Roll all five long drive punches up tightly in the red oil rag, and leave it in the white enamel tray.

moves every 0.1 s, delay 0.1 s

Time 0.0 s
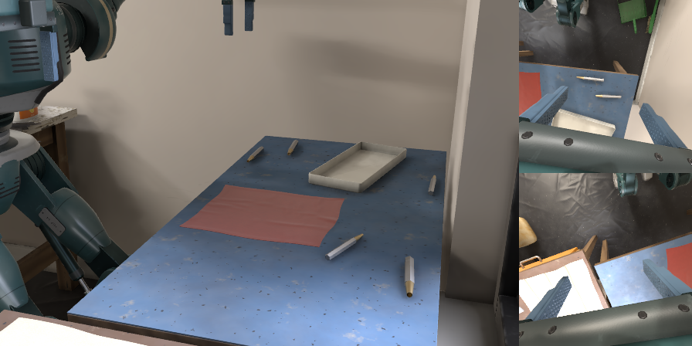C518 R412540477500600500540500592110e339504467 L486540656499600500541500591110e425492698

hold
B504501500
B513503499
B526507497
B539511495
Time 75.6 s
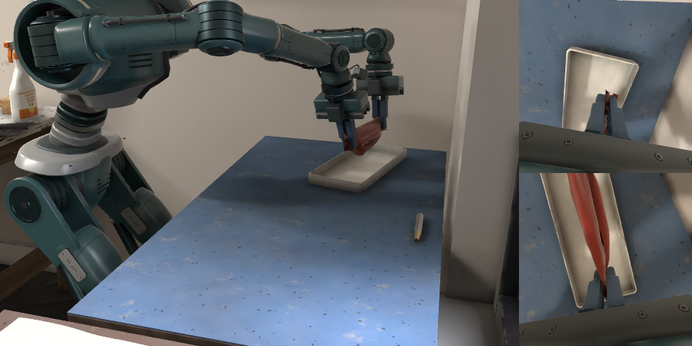C518 R551595591526595519584488447006e481525533 L577596633504598483585488449006e510550682

hold
hold
hold
hold
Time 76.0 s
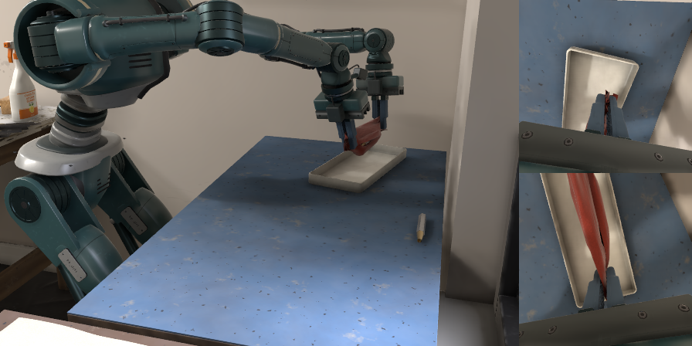C518 R551595591526595519584488447006e481525533 L577596633504598483585488449006e510550682

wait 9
R496499493499499500500 L497499495500499499500
R492499486 L492499488500498499500
R488499477499499500500 L485499481499498500500
R484500471499498500500e491488471 L481499476499497500500e498502502
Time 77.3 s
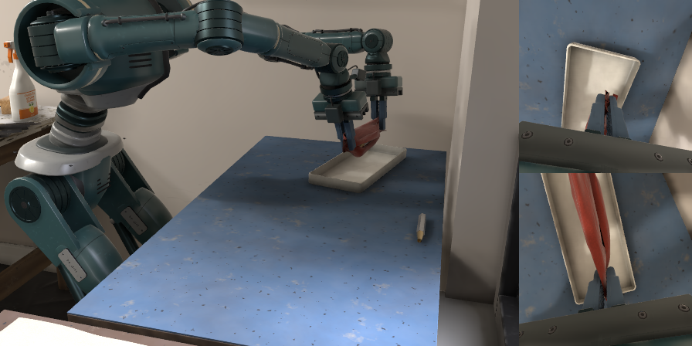C518 R550596589526595519584487448006e480524531 L575596631505598483586487450006e510550683

R482501467499497500500e489487468 L478500472499497500500e500501500
R480500465498497501500 L476500469498497500500
R480500464498497501500 L476501469498497501500
R480500465498497501500 L477500469498496501500
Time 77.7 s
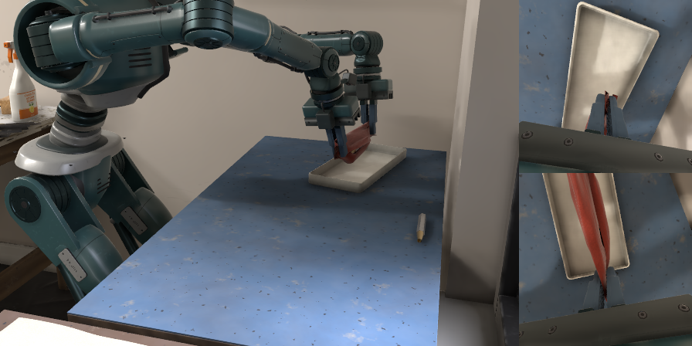C518 R543596576525595518586486451006e476520518 L566596619506598481587486453006e510551683

R481501465499497500500 L477500469499496500500
R480501464498497500500 L476500468499497500500
R480501464498497501500 L475500468499497500500
R480500465498497501500 L476500469499497501500
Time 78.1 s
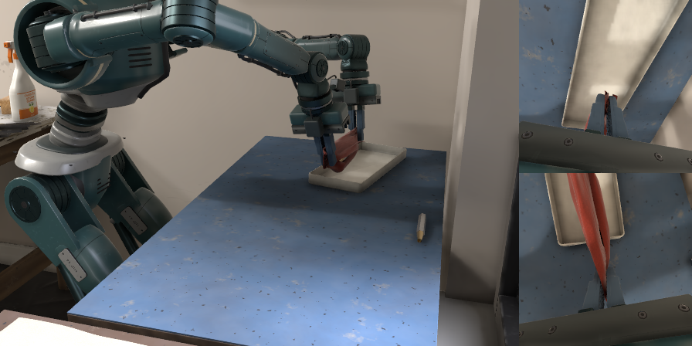C518 R535597562525595518588485455006e469518505 L557597606506598480590486458006e510554679

R480501465498497501500 L475501469498497501500
R480501465499497500500 L476501469498497500500
R481501466499497500500 L476500469499496500500
R481500466498497501500e477496478 L476500469499496500500e504501482
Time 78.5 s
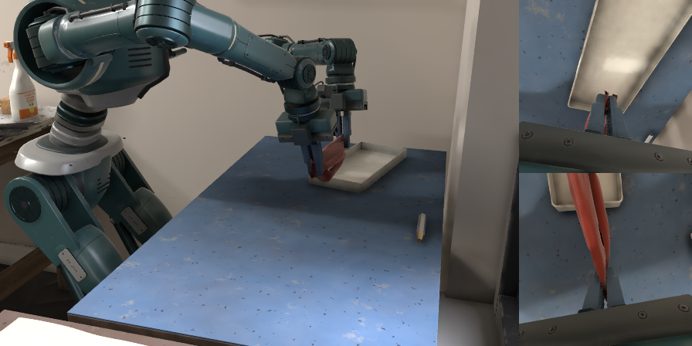C518 R527598548523596517590485460006e461517494 L547598593507597478591485462006e511557673

R480500465498497501500e476496480 L475500468499497501500
R480500466498497501500 L476500469498497501500
R481501465498497500500 L475501469499497500500
R481502466498497500500 L476501469499497500500
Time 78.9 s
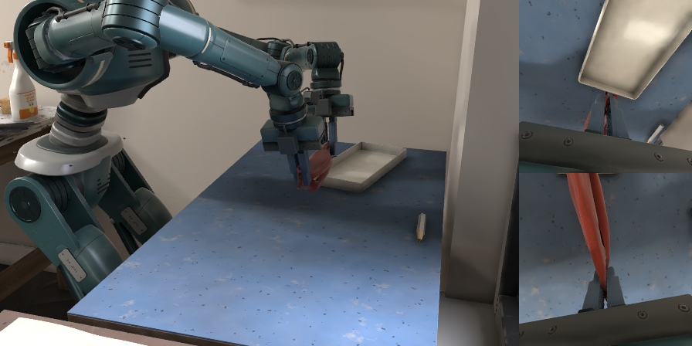C518 R520598534522596516592485464006e451516485 L537598581507597477593485467006e513558665

R483504469 L480503471499497500500
R486507472499499501500 L483506474
R489510475499499501500 L487510478499499500500
R491512478 L490512480
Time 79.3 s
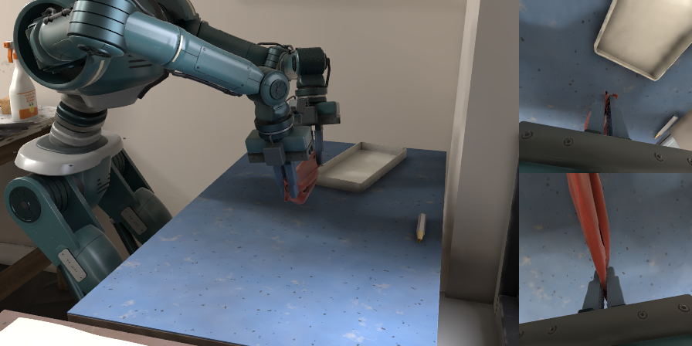C518 R513600522522596515593484467006e441519478 L529600568508597476594484470006e513560656

R492514479e487515491 L492514481
R493515480 L492514482500499500500
R495514485 L494513486
R498511491 L497512492
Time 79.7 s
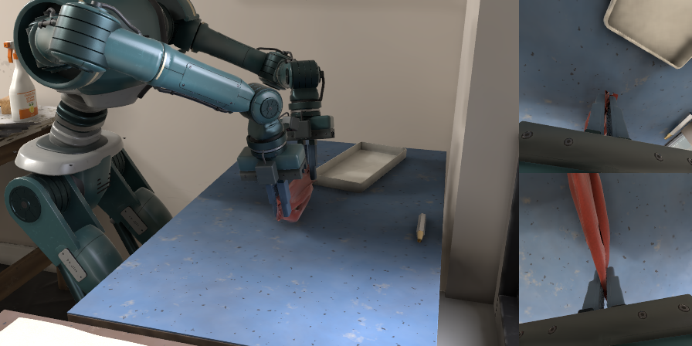C518 R510606513521597515593485468006e436524475 L526606560508597476594485471006e511563648

R499510495 L499511497
R499511497 L499511498
R499511498 L498511499
R500511499 L499511500
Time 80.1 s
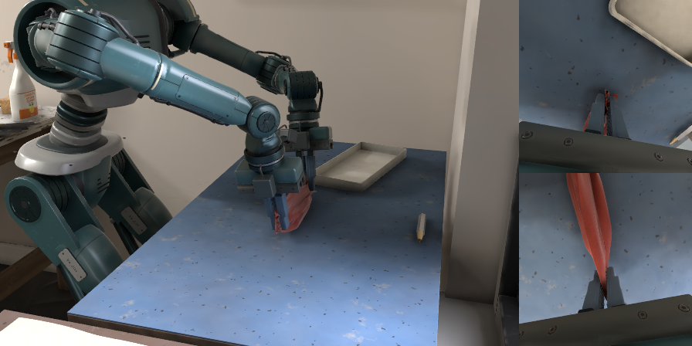C518 R509611511521597515593485468006e436526474 L525611558509597476594484471006e510565646

R500507499 L499506500
hold
hold
hold
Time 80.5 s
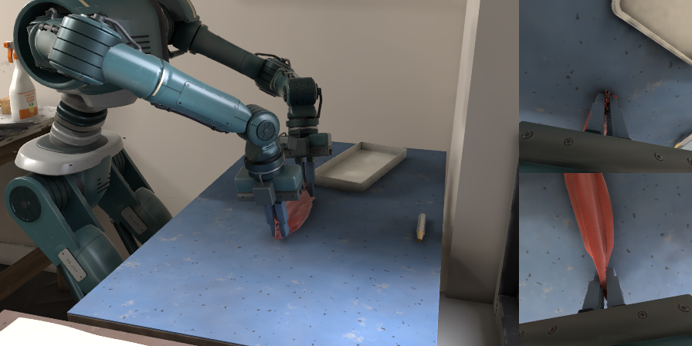C518 R509614511521597515593485467006e436527474 L525614558509597475594484471006e510566646

R500501499501499504500 L500501499501501504500
R500501500502499508500 L500501499503501508500
R501501501503499511500 L500501498504501510500
R501501501503499510516 L499501498503501510516
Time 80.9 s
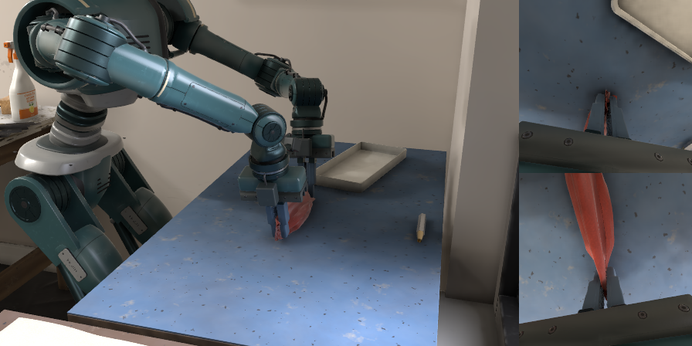C518 R509614511514597517594492468006e438528475 L525614558501598478595492470006e510566645

R501501502502499506500 L499500498
L500500498501500502500
R500499502 L499499499
L500499499500500500500
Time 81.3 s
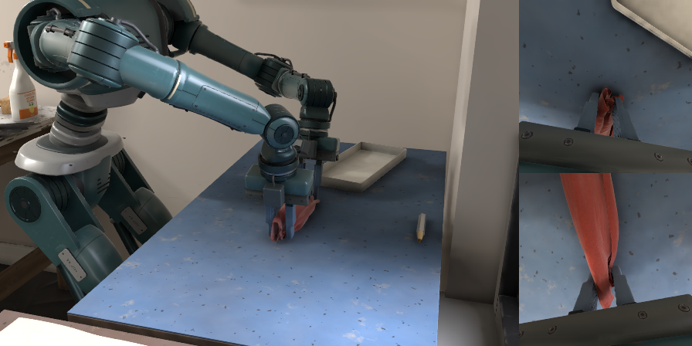C518 R510614512506598520595500469022e442529477 L524614557493598481595500469022e509566641

R500499500 L500499500
hold
hold
hold
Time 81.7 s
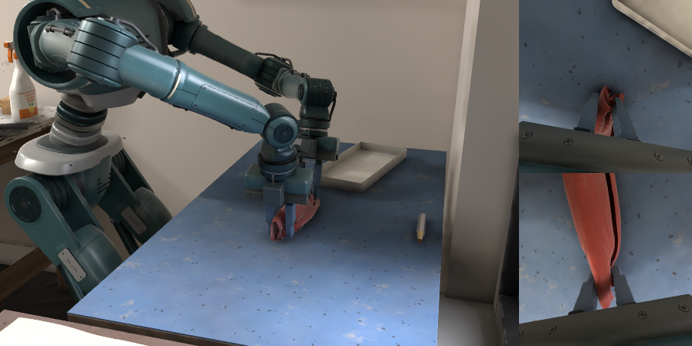C518 R510614512507598520595500469022e442529477 L524614557494598480595500469022e509565641

hold
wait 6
R501500500500500500514 L501500500500500500514
R502500499500500500528 L502500499500500500528
R503499499 L503499499
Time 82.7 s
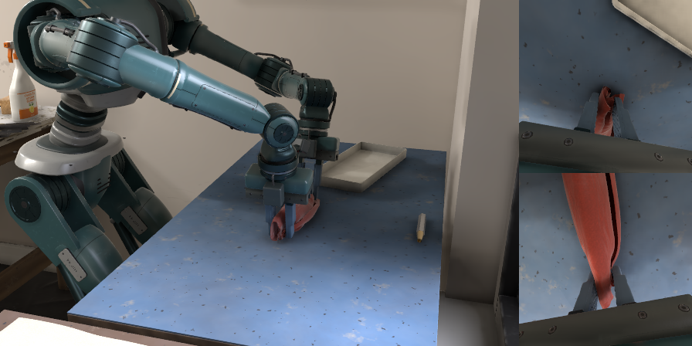C518 R510614512507598520595500469022e442529477 L524614557494598480595500469022e509565641

R502499498500500500540 L503499500500500500534
R502499498500500500540 L503499501
R501497498500500500540 L503497501
R500488498500500500532 L502488502
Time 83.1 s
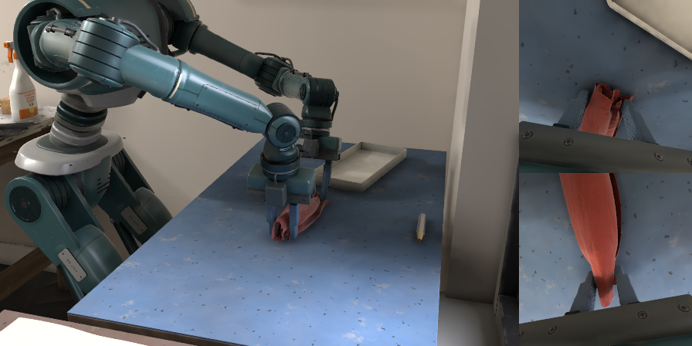C518 R511614511507598520595500469032e442529477 L526614557493598480595500469057e509565641

R500479497 L502479503499500500478
R501474496503500499492 L503474503497500501500
R504474495507500498500 L506475502494500502500
R508479493513500496500 L511479500487500504500
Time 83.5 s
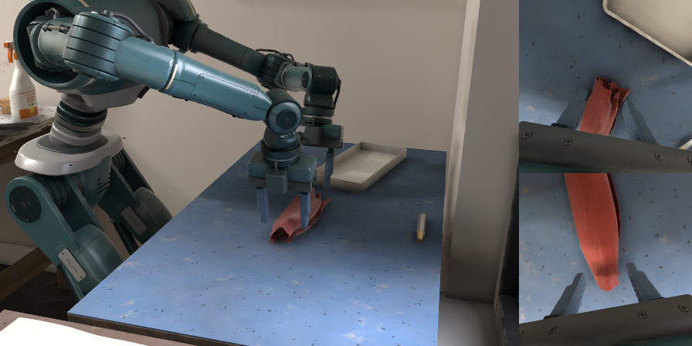C518 R511606510507597521595500469060e440526476 L527606558493597478595500469050e511562642

R512483494517500494500 L513483498482500506500
R509491495513500496500 L510491499487500504500e500504515
hold
R500500500
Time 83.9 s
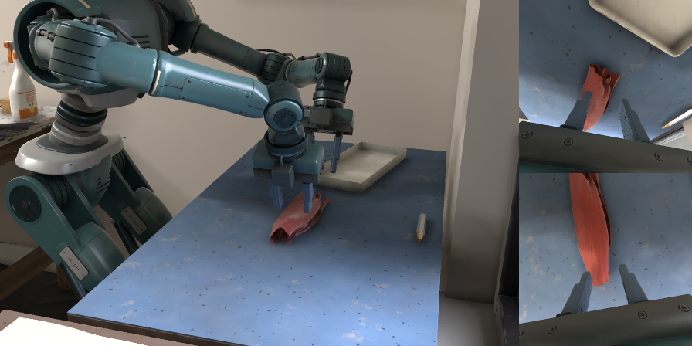C518 R515599507513591540595500469042e436529474 L531599558487591460595500469042e511563649

hold
L500500500
R500500500
B503500505
B512501520
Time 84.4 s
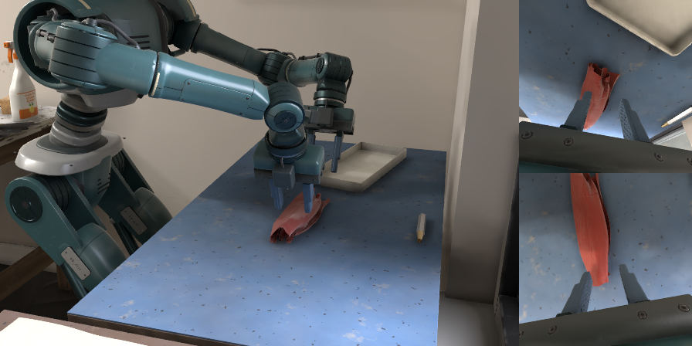C518 R515599507513591540595500469042e436529474 L531599557487591460595500469042e511563649

B522503538
R502501501500500500500 B529504549
B528504548
B522502537
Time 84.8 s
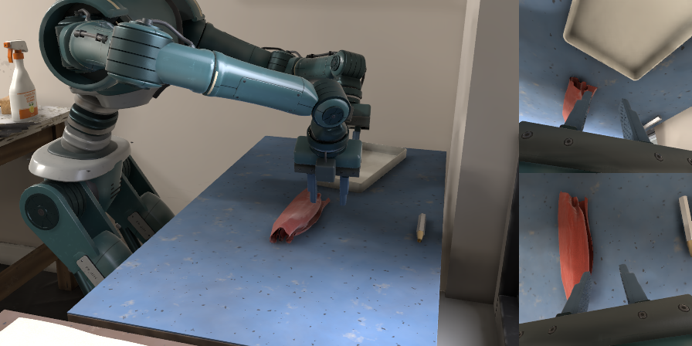C518 R534599518509591542598500480042e455529475 L545599570492591459598500480042e514563657

B510501517
hold
hold
hold
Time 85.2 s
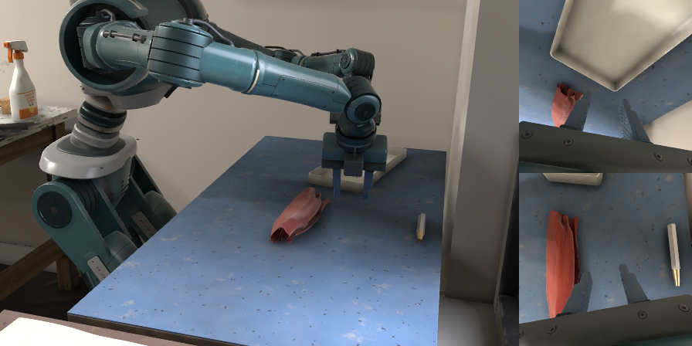C518 R542599523506591542599500485042e469529478 L550599575494591458599500484042e516563663

hold
hold
hold
R488502491503503499494 L492502486497503501494
R476504482506506498500 L484504471494506502500
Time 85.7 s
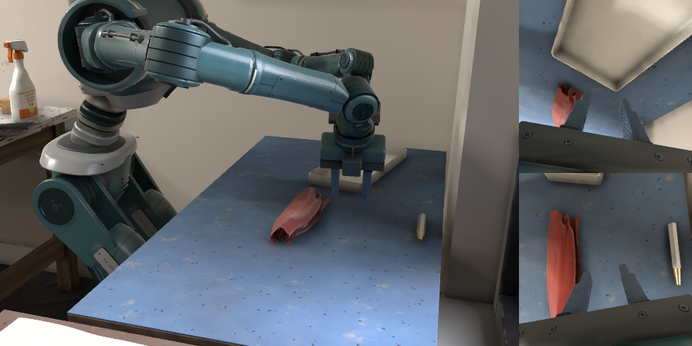C518 R542599523507591542599500485042e469529478 L550599575494591458599500484042e516563663

R464507473508508498500 L477506457492508502500
R460507470510509498500 L475506453490508502500
R466506475509508498500 L478506460491507502500
R475504481506506499500 L483504470493506501500
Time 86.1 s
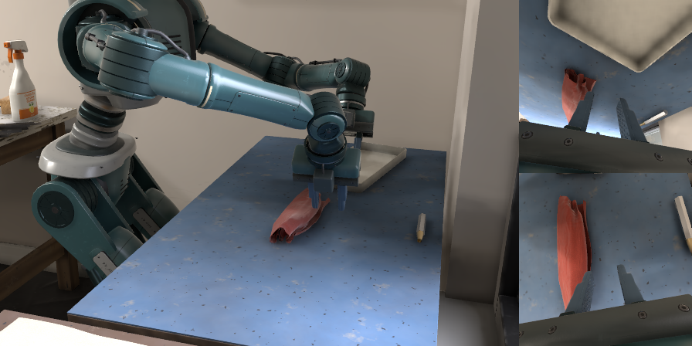C518 R529601513514585550597499474036e451533469 L542602559486585450597501474036e514567653

R487502491503503500500 L491502484
hold
hold
R500500500500500500500
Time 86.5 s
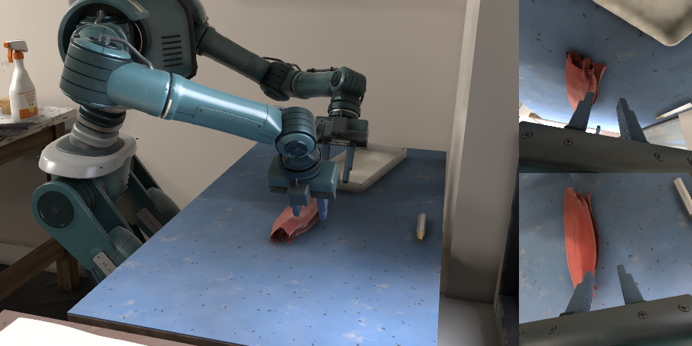C518 R522602508518582554595500468036e441534466 L537603551482582446595500469036e513569648

hold
R500502500500500500497 L500501500500500500494
R501510498 L499508502
R502519496 L498515503
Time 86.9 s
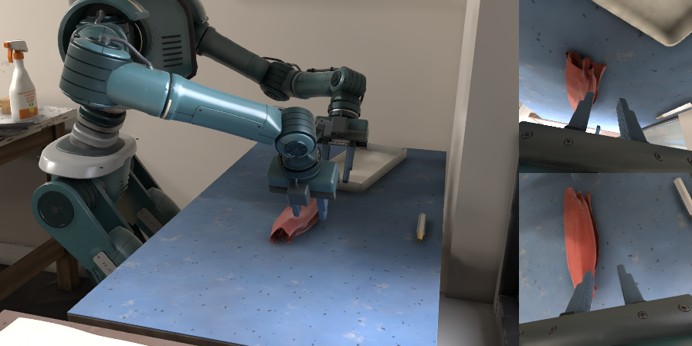C518 R522602508518582554595500468033e441534466 L537603551482582446595500469032e513569648

R501521496 L498517503
R500518498 L498515502
R497513500 L499513501
R494509502 L499513501
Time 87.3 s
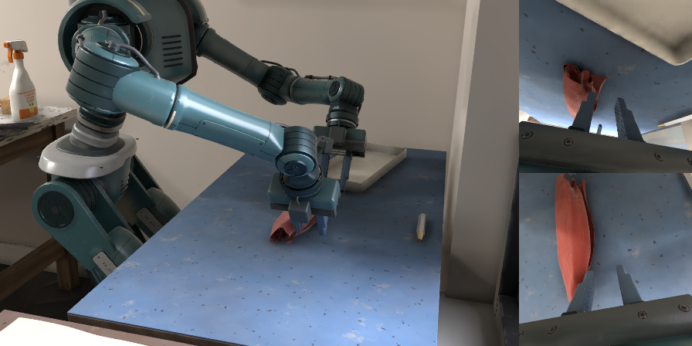C518 R523610507518582554595500469033e444536467 L536609552482582446595500469030e511572649

R491505503 L497510501
R489502504 L495506502
R487501505 L494503502
R488501504 L494503502
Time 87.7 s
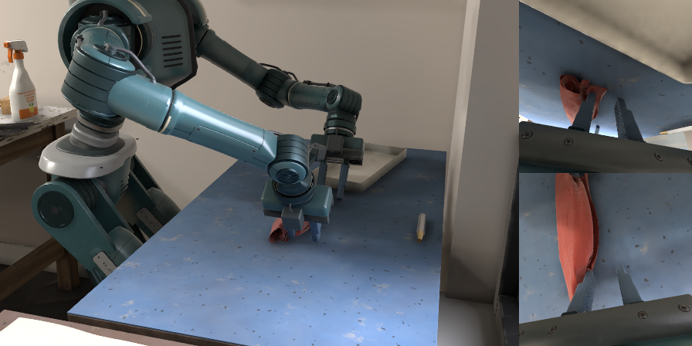C518 R519613508518582554595500469033e441537467 L535613553482582446595500469030e510575650

R492503502 L496504501
R496505501 L498504500
R495504502 L496503501
R492502504500500500467 L492502503500500500470
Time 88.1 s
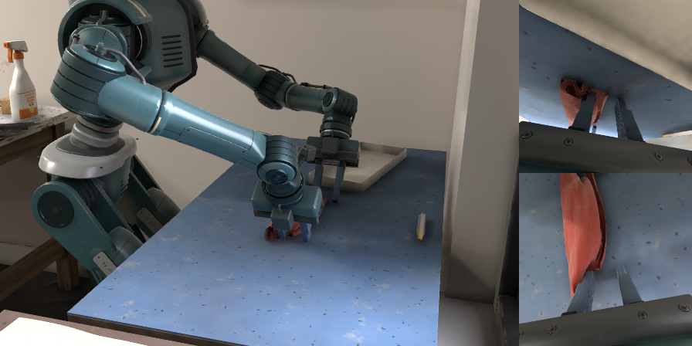C518 R516614509518582554595500468033e438537466 L533614553482582445595500469030e510576651

R489501504 L489502504
R489501503 L490502504e500501507
R493501502 L494502502
L498502501
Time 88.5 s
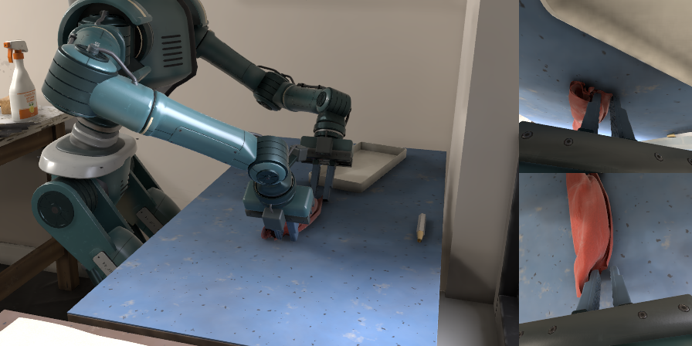C518 R512614510518582554595500468012e435537466 L530614554483582445595499469012e509577654

hold
hold
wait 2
R501499499
R502497499500500500530
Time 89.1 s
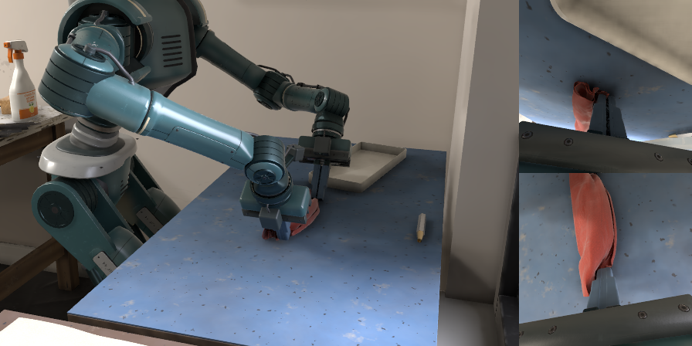C518 R511614511518582554595500468000e435537466 L529614555483582445595499469002e509577654

R505497499
R507498498
R508499497498500501500
R508500498496500501500e512497501
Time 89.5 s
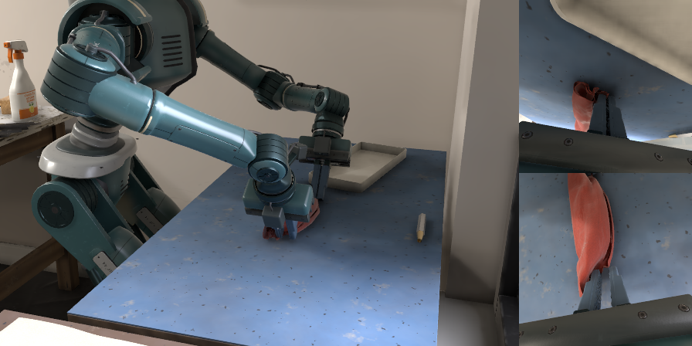C518 R513613510518582554595500468018e436537466 L529614555482582445595500469002e509577654

R508500503494500502500e513493501
R506501506492500503500e513495502
R504501508491500503500
R504502507492500503500
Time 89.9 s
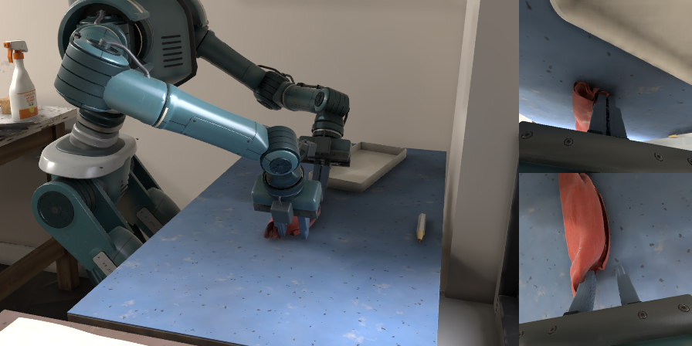C518 R516613511516587547595500468030e441535466 L529614555482582445595500469002e509577654

R503504504495500502500
R501505502
R496504502
R492503503500500500470
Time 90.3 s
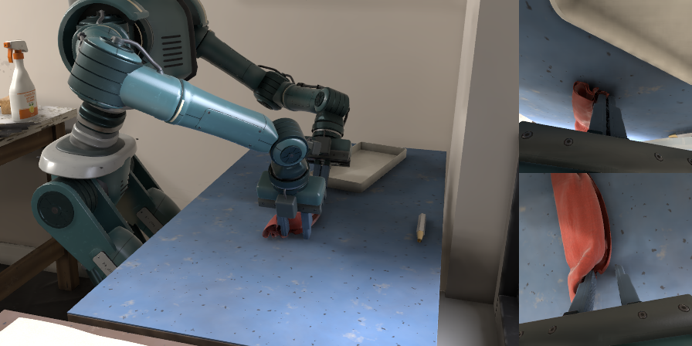C518 R517614513513591540595500468030e444534467 L529614555482582445595499469002e509577654

R489503504
R489502504
R493502502
hold
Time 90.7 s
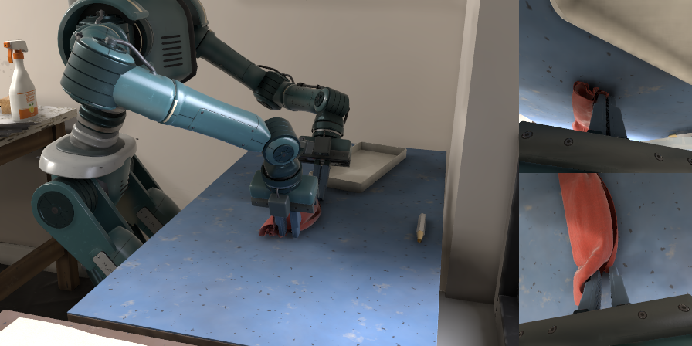C518 R513614514513591540595500468009e442534467 L529614555483582445595499469002e509577654

hold
hold
hold
R505497498 L503496499
R510492496501500499500 L506489498
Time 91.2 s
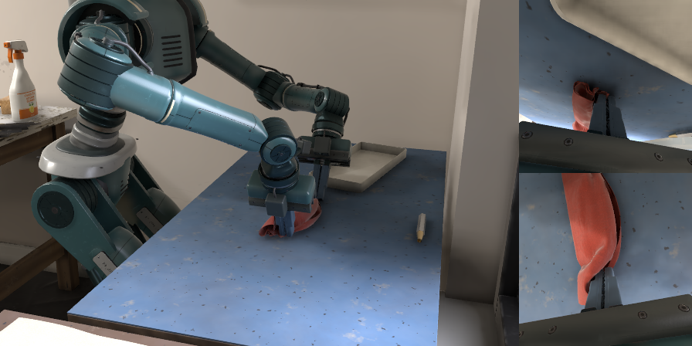C518 R512614514513591540595500468001e441535466 L529614555483582445595499469002e509577654

R513487495503500499500 L507482497
R511485496503500499500 L504479499501500500500
R507480498504500498500 L500476500502500500500
R501476500505500498500 L495474501503500499500
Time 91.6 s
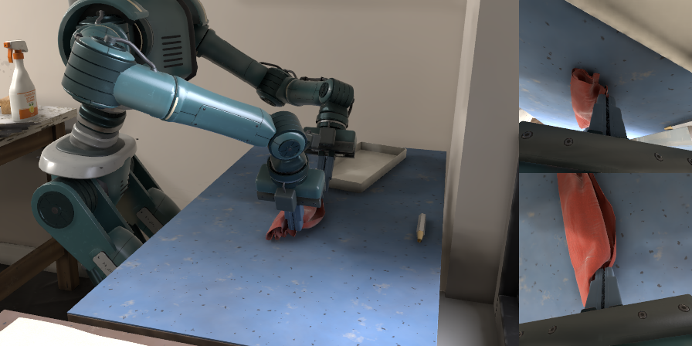C518 R517610513514589543595500468001e442534467 L531608554483582446595500469002e511573653

R495474501505500498500 L489475503503501499500
R490476504505500498500 L485479505
R484479506 L481483507501500500500
R478483508 L477486508
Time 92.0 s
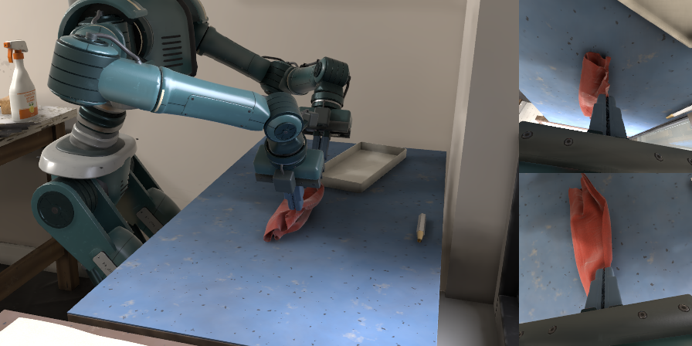C518 R515599513517586549595499468001e436533466 L528598555483584449595500469002e513569654

R476486509501500500500 L476490508
R475491509 L475494508
R475495509 L476498508
R476499509 L477502507
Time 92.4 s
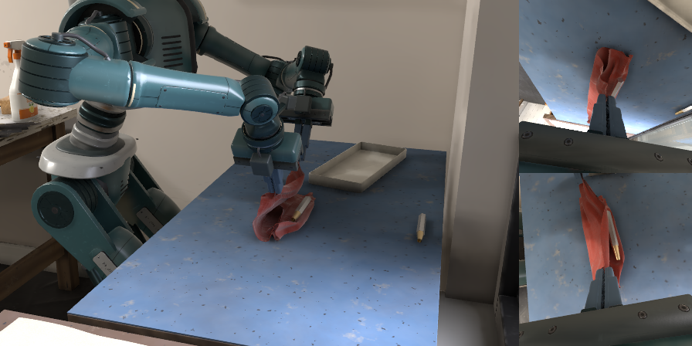C518 R505594517517585550595500468001e426534465 L518593559484585449595499469002e513570658

R477504508 L477506507
R477507508 L478508507
R477510508 L479510507
R479512507 L481511506501501501500e496505508
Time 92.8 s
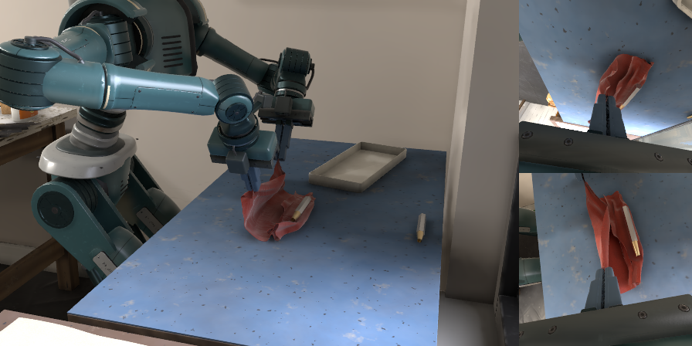C518 R495595520517585550595500468001e416535466 L508595562484585449595499469002e511573661

R482513506 L484512505
R485513505 L487513504
R488514504e492503503 L488514504
R489515504e494504502 L489515504
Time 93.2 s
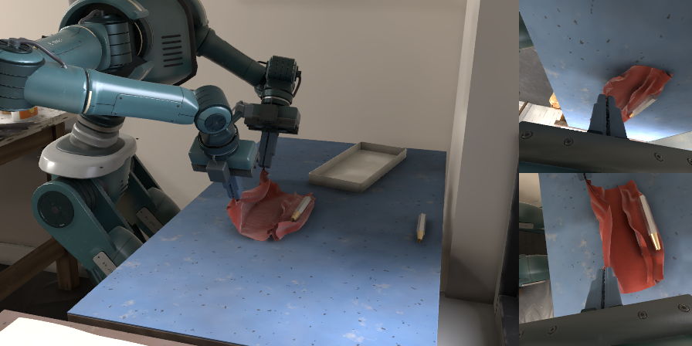C518 R488600522517585550595500468001e410535467 L501600564483585450595500468002e509576664

R490515504 L490515504
R490514503 L491514503
R494509502 L495508502
L498503501
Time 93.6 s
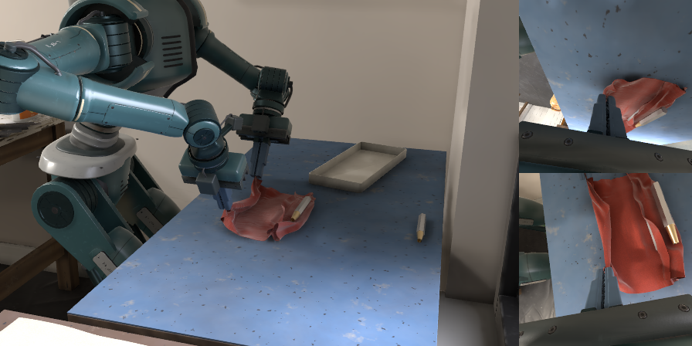C518 R483606524517585550595500468001e408536468 L497606565483585450595500469002e507579666

hold
hold
hold
hold
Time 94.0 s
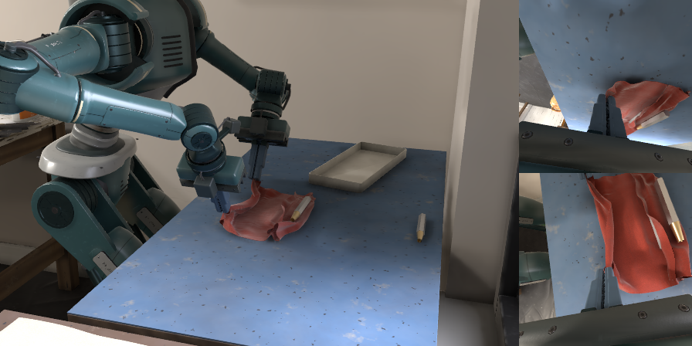C518 R483607524517585550595500468001e408536468 L496607566483585450595500468002e506579667

hold
hold
hold
hold
hold
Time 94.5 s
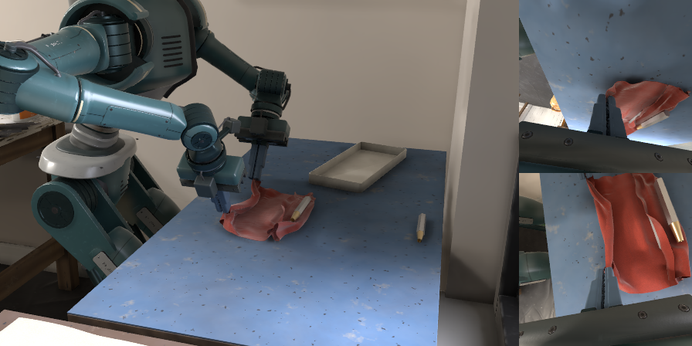C518 R483607524517585550595500468001e408536468 L496607566483585450595500468002e506579667

hold
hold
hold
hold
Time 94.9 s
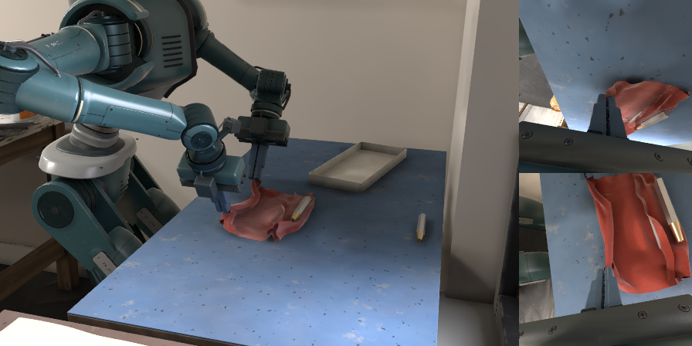C518 R483607524517585550595500468001e408536468 L496607566483585450595500468002e506579667

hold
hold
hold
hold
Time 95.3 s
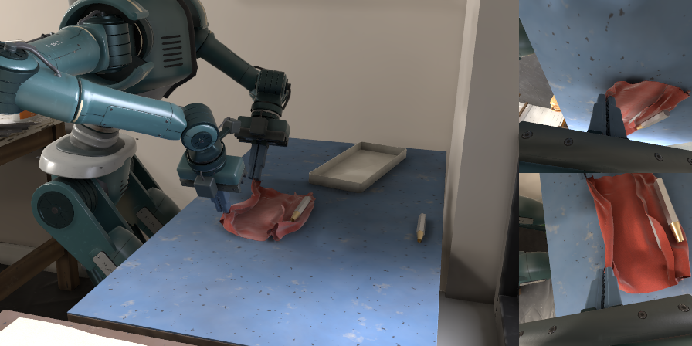C518 R483607524517585550595500468001e408536468 L496607566483585450595500468002e506579667

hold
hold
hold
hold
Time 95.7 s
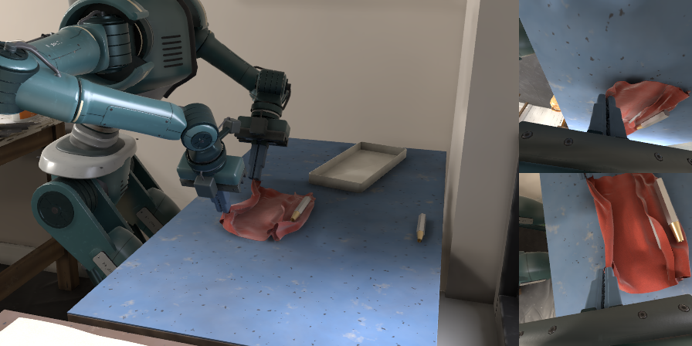C518 R483607524517585550595500468001e408536468 L496607566483585450595500468002e506579667

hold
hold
R494503500 L496503503
R489506501 L491506506
